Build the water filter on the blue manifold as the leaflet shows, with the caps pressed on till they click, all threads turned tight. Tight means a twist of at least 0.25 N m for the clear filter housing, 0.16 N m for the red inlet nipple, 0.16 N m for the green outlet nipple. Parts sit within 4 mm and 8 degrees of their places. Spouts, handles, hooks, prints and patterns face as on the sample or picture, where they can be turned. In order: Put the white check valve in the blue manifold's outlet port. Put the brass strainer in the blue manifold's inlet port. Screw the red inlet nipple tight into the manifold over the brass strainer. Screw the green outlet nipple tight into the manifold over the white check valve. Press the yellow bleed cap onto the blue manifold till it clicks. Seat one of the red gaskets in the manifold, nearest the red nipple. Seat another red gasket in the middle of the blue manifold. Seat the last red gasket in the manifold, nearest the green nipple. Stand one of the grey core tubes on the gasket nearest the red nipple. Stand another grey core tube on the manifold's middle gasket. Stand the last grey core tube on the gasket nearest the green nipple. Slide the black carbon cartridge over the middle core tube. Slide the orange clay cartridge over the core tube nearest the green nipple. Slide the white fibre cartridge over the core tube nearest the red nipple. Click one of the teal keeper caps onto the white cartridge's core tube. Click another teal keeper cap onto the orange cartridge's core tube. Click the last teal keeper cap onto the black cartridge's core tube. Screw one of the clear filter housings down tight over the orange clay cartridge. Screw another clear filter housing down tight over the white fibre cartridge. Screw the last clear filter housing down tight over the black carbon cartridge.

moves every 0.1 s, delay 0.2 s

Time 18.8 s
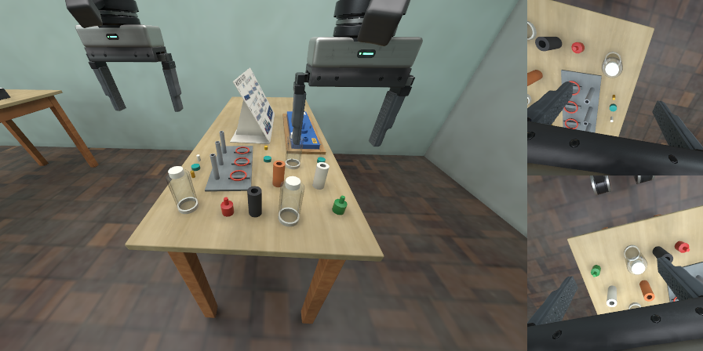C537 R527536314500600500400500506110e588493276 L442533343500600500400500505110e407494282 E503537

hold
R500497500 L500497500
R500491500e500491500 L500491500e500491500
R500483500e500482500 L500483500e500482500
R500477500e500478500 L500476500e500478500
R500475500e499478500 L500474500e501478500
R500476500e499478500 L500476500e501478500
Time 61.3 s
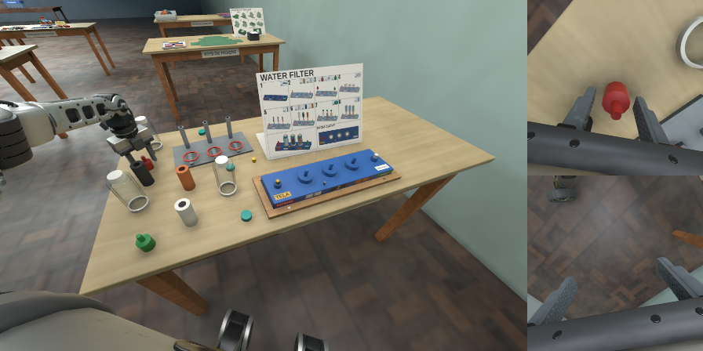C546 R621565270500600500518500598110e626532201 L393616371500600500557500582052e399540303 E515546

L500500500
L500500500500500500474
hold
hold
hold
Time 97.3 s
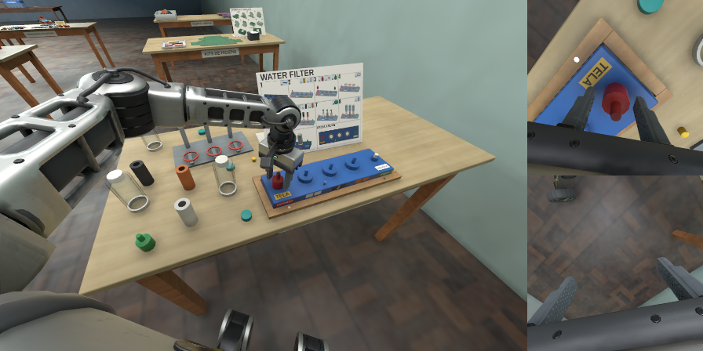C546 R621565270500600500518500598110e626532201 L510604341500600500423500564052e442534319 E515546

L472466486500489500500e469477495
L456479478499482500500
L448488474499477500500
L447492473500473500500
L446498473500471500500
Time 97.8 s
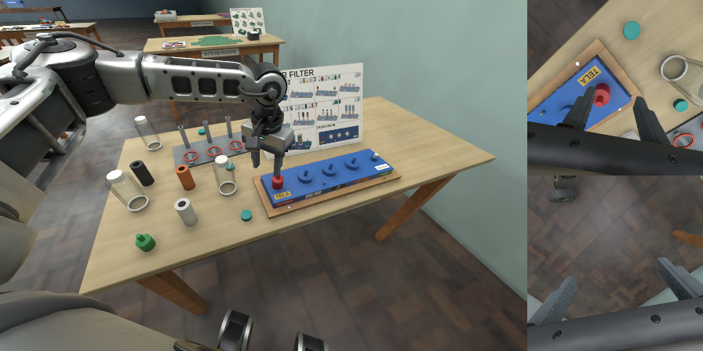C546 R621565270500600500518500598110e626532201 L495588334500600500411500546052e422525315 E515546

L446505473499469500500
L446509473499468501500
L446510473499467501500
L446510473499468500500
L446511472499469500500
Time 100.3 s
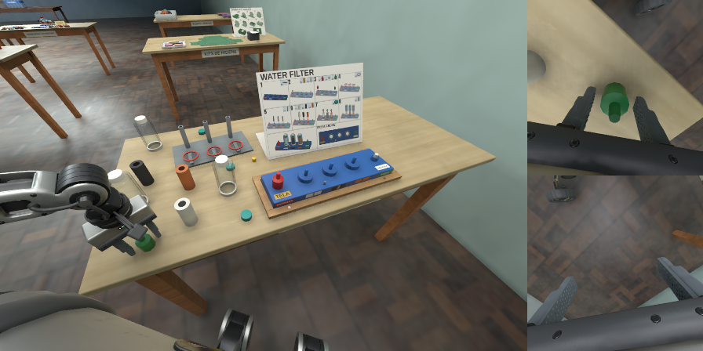C546 R621565270500600500518500598110e626532201 L425616298500600500430500429052e372536256 E515546

L500500500500500500473
hold
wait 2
L501495501500498500500
L503486502500496500500
L508474505500489500490
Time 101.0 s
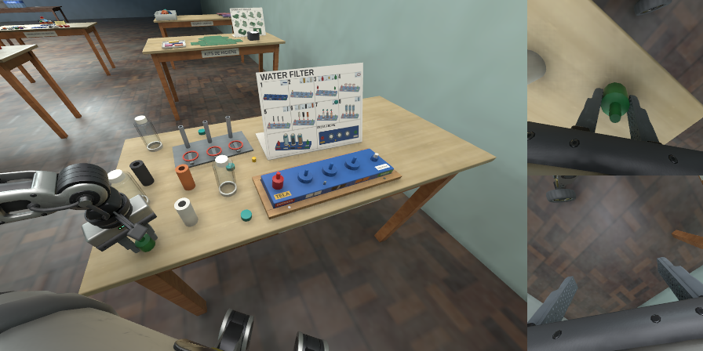C546 R621565270500600500518500598110e626532201 L425616298500600500430500429033e372536256 E515546

L515465509500478500500
L521461513500470500500
L524462514500465500500
L527469515500463500500
L530479517500463500500
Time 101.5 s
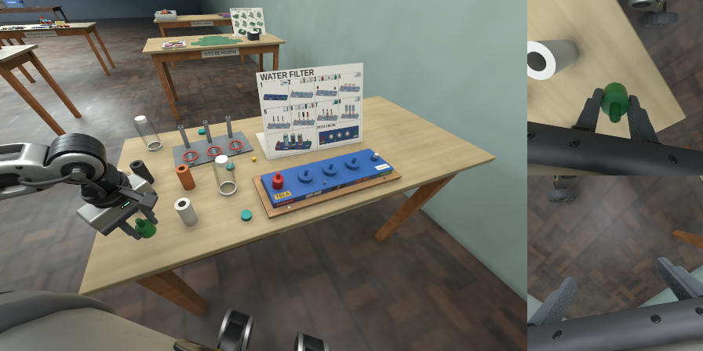C546 R621565270500600500518500598110e626532201 L432599303500600500461500408033e373535264 E515546

Re500500499 L532488517500462500500e518488543
L532495517500462499500e520488540
L532498516500462499500e521489536
L531500515500462500500e524491535
L530499515500462500500e526492532
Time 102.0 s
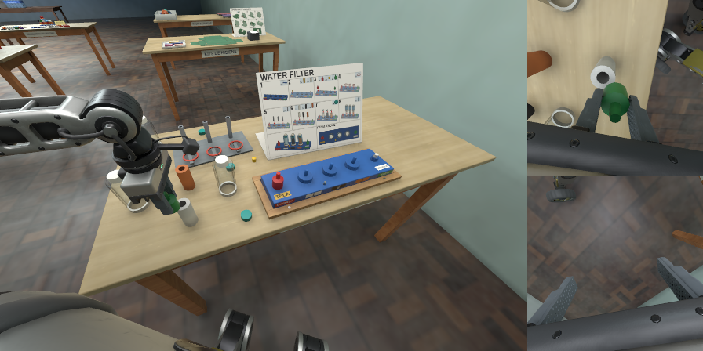C546 R621565270500600500518500598110e626532201 L447591311500600500523500403033e381530282 E515546

L530499514500462500500
L530500514501462500500
L530500514501462500500
L529499515500462499500
L528498515500462499500e527495519
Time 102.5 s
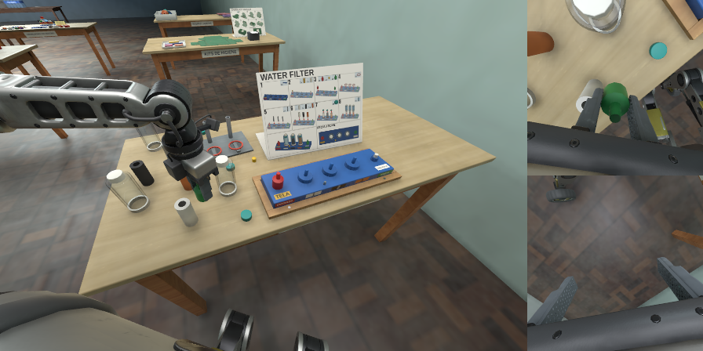C546 R621565270500600500518500598110e626532201 L465590320499600500585501447033e398526302 E515546

L528499515501462500500e528494518
L529499515501462500500e530495517
L529499516500462500500
L528499517500462500500
L529499518500462500500
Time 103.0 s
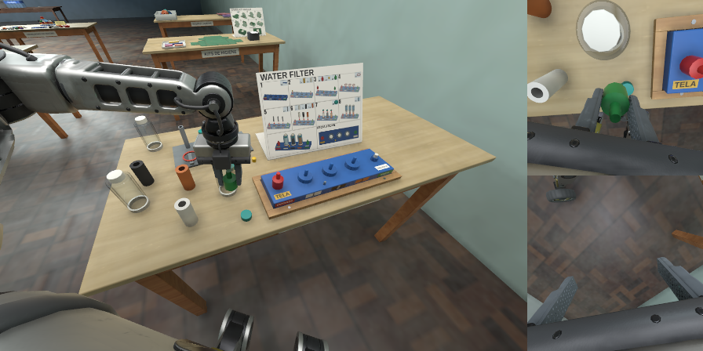C546 R621565270500600500518500598110e626532201 L481590328500600500599500516033e414524312 E515546

L529499519501462500500
L530499521501463500500
L530499523501463499500
L531500526500462499500
L531500529500462500500
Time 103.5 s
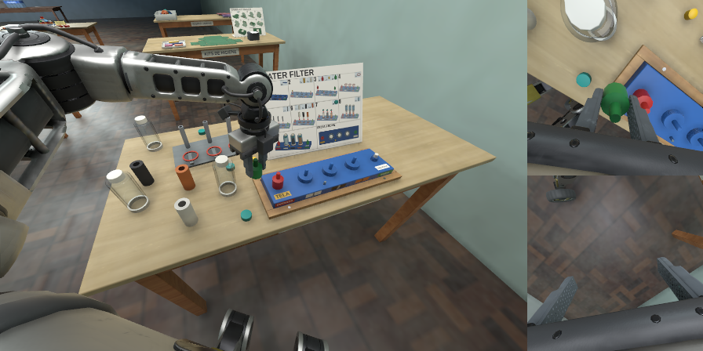C546 R621565270500600500518500598110e626532201 L497589338499600500564501577033e431524318 E515546

L531503532501464500500
L530507534501467500500
L525510532501473500500
L517510525501482500500
L509507516501491500500
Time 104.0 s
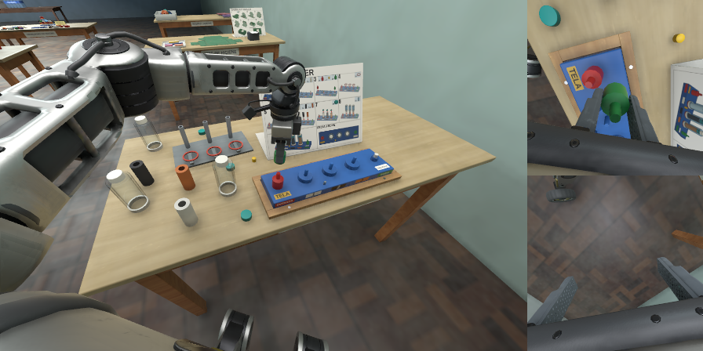C546 R621565270500600500518500598110e626532201 L514591355500600499503501600033e455528319 E515546

L503503507501497500500
hold
L500500500
L500500500500500500500
B500500496
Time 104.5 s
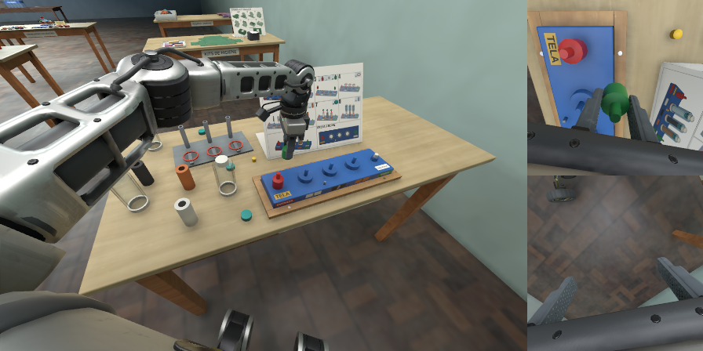C546 R621565270500600500518500598110e626532201 L518594361500600500490500600033e460530318 E515546

B500500487
B500500479
B500500482
B502500489
B510500486
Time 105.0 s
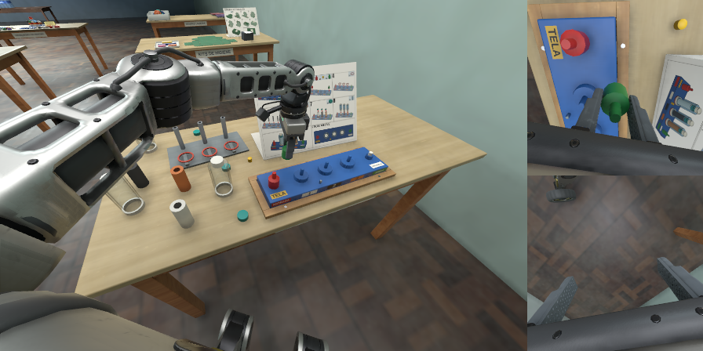C546 R621565270500600500518500598110e626532201 L518594360500600500490500600033e461530318 E515546

B521500471
R501501500 L502501501 B531499455
B539498443
L502500500 B545497435
R501500500 B547497431
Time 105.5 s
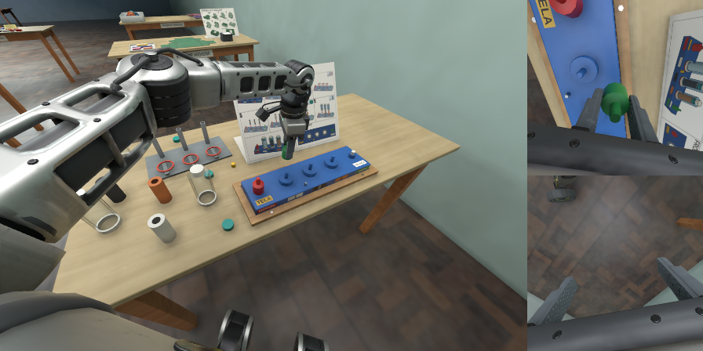C546 R621565270500600500518500598110e626532200 L518594361500600500490500600033e464530321 E515546

B546497432
B541497438
B535498449
B526499462
R499500500 L498499500 B515500478
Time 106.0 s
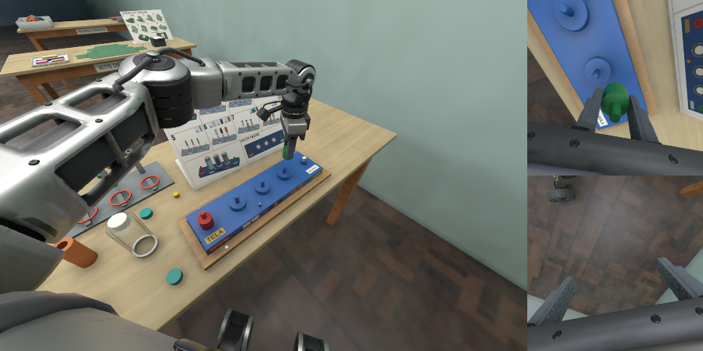C546 R621565270500600500518500598110e626532200 L518594360499600500490500600033e463530320 E515546

R499500500
R499499500 L498499499
hold
hold
hold
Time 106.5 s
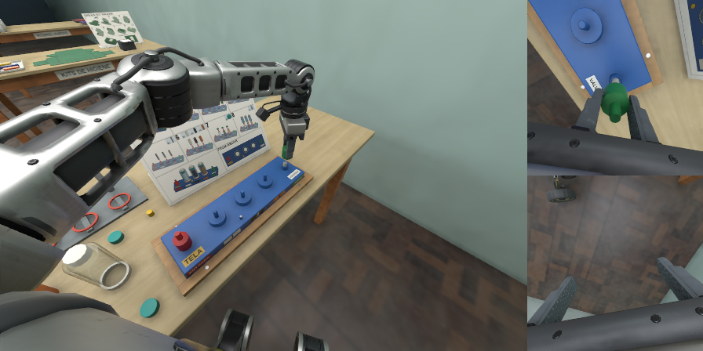C546 R621565270500600500518500598110e626532201 L518594361500600500490500599033e460530318 E515546

hold
L500506500
L500511501
L500509501
hold
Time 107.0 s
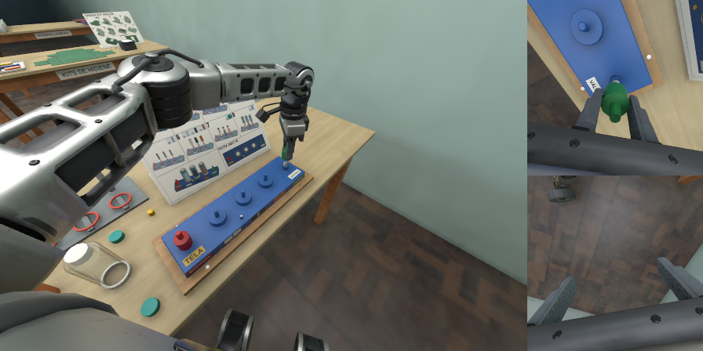C546 R621565270500600500518500598110e626532201 L518596361500600500490500600033e461531318 E515546

hold
hold
L499505500
L498510500
L499514500
L500513500500500499500
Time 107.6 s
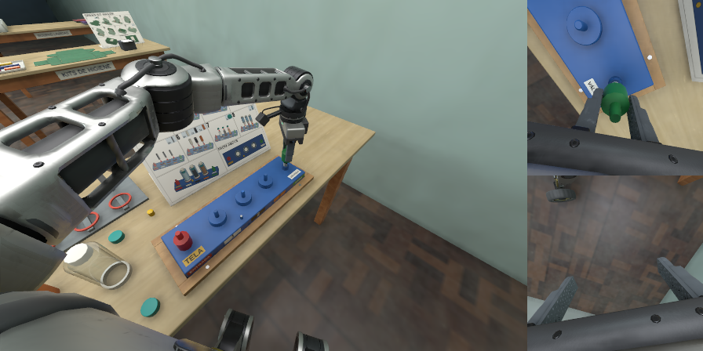C546 R621565270500600500518500598110e626532201 L517598361500600500490500600033e460533318 E515546

L500513499
L500512500
L500507500
hold
L500502500
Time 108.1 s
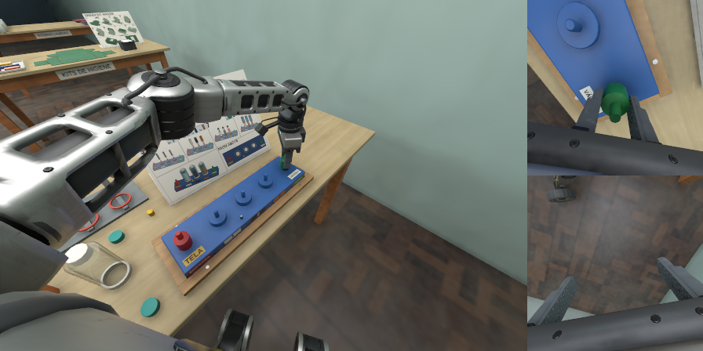C546 R621565270500600500518500598110e626532201 L517605361501600500490500600033e461536318 E515546

hold
L500502500500504501500
L500502500500522501500
L500502500500542500500
L500502500500552500500
L500502500500554500500
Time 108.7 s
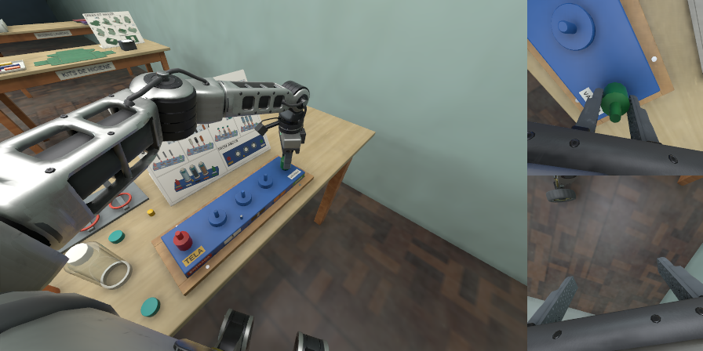C546 R621565270500600500518500598110e626532201 L517605361500600500512500599033e461536318 E515546

L500502500500554500500
L500502500500553500500
L500502500500553500500
L500502501500554500500
L500502501500554500500
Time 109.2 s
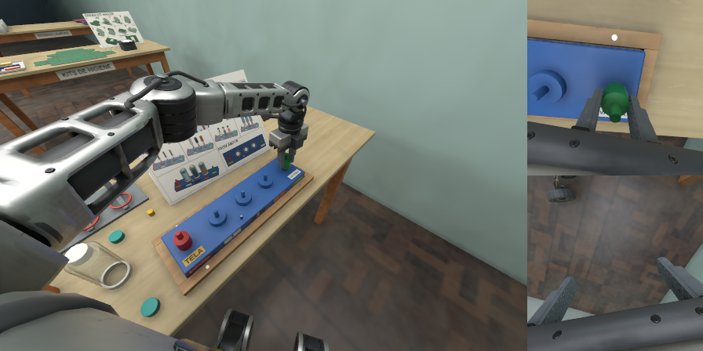C546 R621565270500600500518500598110e626532201 L517605361500600500589500545033e461537318 E515546

L500502501500554500500
L500502501500554500500
L500502501500554500500
L501502501500554500500
L501502500500554500500
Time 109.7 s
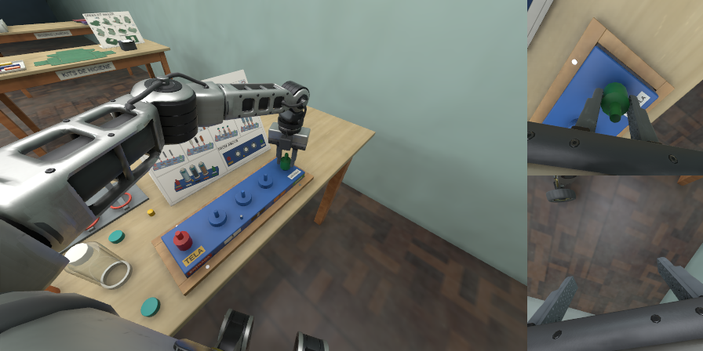C546 R621565270500600500518500598110e626532201 L517605361500600499586500449033e461538318 E515546

L501501500500554499500
L501501500500554499500
L501501500500554500500
L501501500500554500500
L501501500500553499500
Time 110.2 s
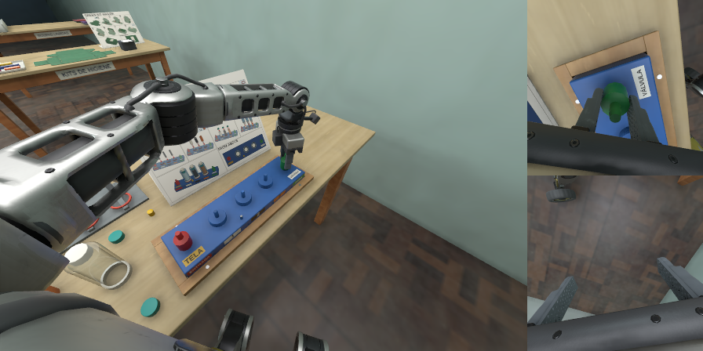C546 R621565270500600500518500598110e626532201 L517605361500600500503500400033e461539318 E515546

L501501500500553500500
L501501500500553500500
L501501500500553500500
L501501500500554500500
L501501500499554500500
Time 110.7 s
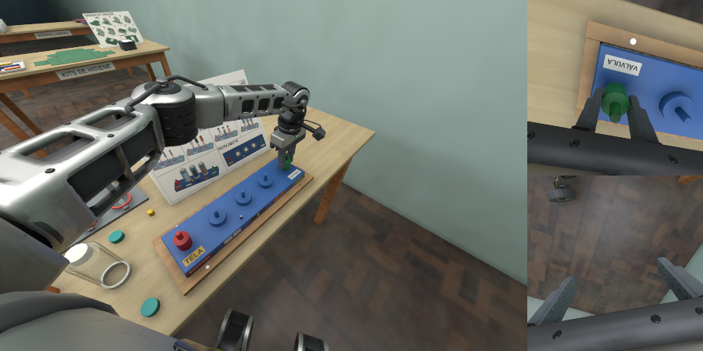C546 R621565270500600500518500598110e626532201 L517605361500600500418500443033e460539318 E515546

L501501499500553500500
L500501499500553500500
L500501499499553500500
L500501500500550500500
L500501500500531500500
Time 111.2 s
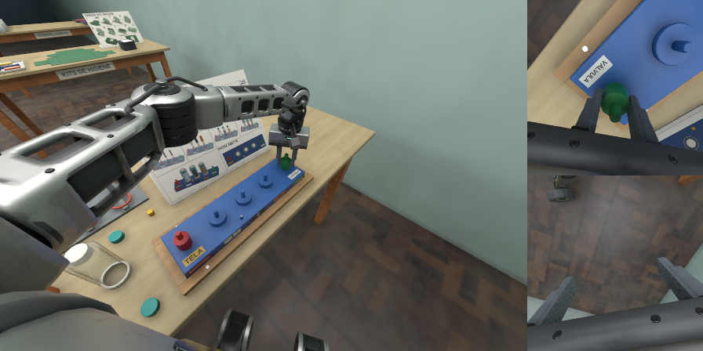C546 R621565270500600500518500598110e626532201 L517605361500600500404500529033e460539318 E515546

L500501500499511500500
hold
L500500500500500500500
hold
hold
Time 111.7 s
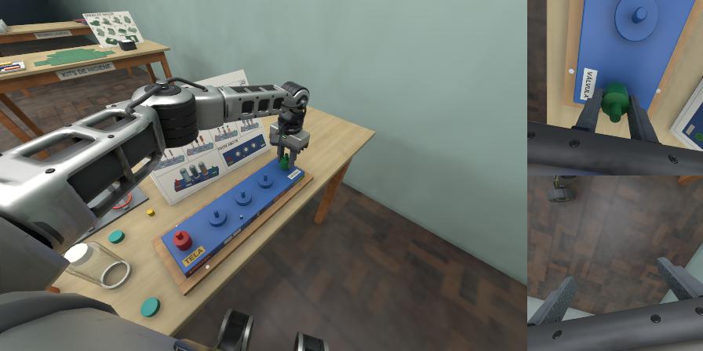C546 R621565270500600500518500598110e626532201 L517605361500600500429500570033e460540318 E515546

L500501500500500500512
hold
L500500500500496500500
L500499500500478500500
L500499500500459500500
L500500500500450500500
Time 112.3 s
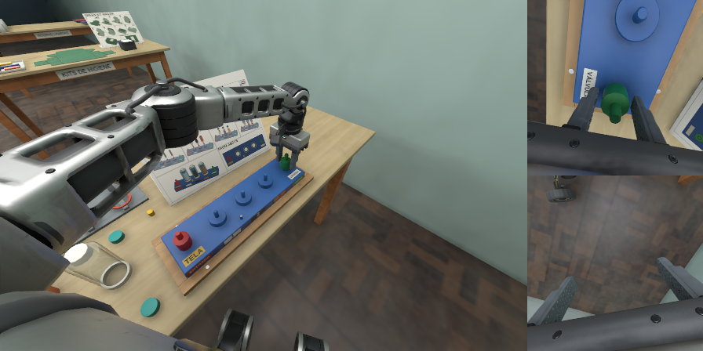C546 R621565270500600500518500598110e626532201 L517606361500600500424500565045e460540318 E515546

L500500500500448500500
L500500500500448500500
L500500500500448500500
L500500500500448500500e501495500
L500500500500448500500
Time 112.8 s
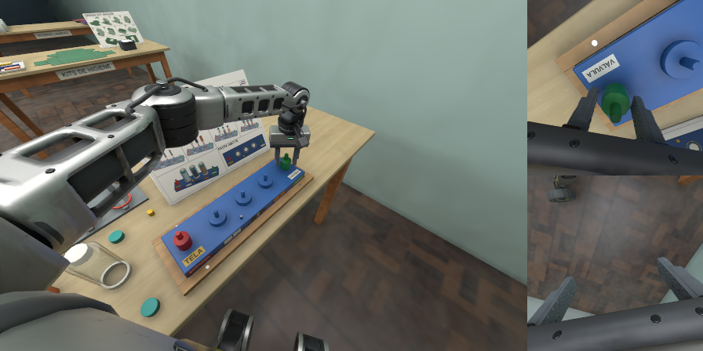C546 R621565270500600500518500598110e626532201 L517605361500600500403500478045e460540318 E515546

L500500500500448500500
L500501500500448499500
L500500500500448500500
L500500500500448500500
L501500500500448500500
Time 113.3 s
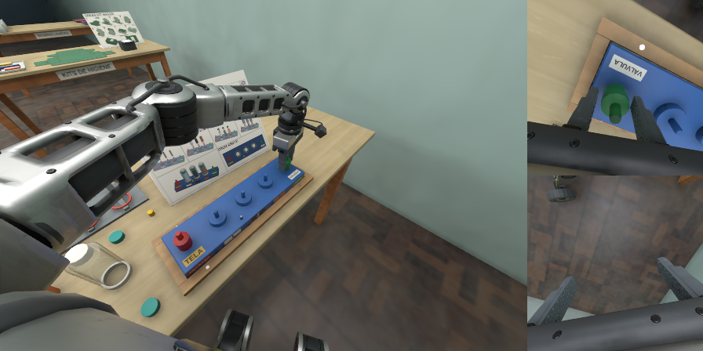C546 R621565270500600500518500598110e626532201 L517606361500600500464500407045e461539318 E515546

L500500500500448500500
L500500500500448500500
L500500500500448500500
L500500500500448500500
L500500500500448500500
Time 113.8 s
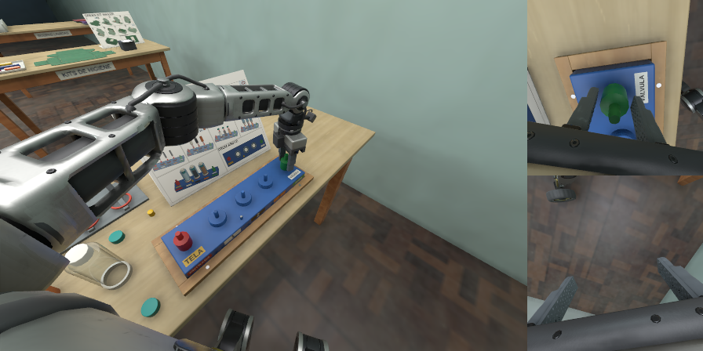C546 R621565270500600500518500598110e626532201 L517606361500600500558500418045e461538318 E515546

L499500500500448500500
L499500500500448500500
L500500500500448500500
L501500500500448500500
L500500500500448500500
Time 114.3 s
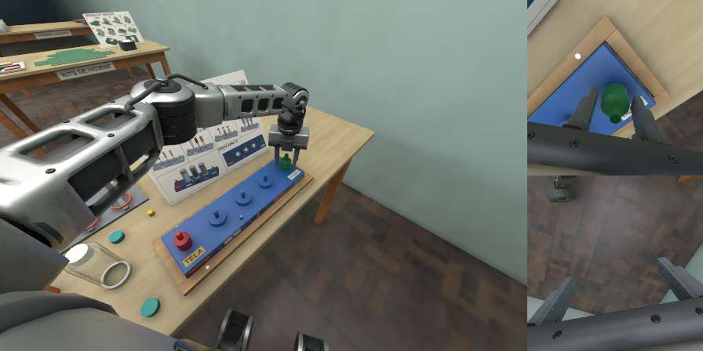C546 R621565270500600500518500598110e626532201 L517606361501600500600499502045e460538318 E515546

L500500500500448500500
L500500500499448500500
L500500500499448500500
L500500500500448500500
L500500500500448500500
